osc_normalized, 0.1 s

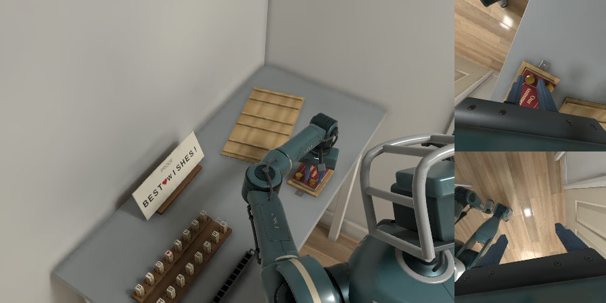R 314 -325 142, 0 0 -100, 61 -79 0, 95. L 526 -60 60, -1 1 -100, 60 80 0, 28. Base. Camera -297 473 1155, 66 -21 -72, -30 -95 0

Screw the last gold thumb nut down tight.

[0.000, 0.000, 0.000, 0.000, 0.000, 0.000, -0.73, 0.000, 0.040, 0.135, 0.000, -0.001, 0.063, -0.23, 0.000, 0.000, 0.000]
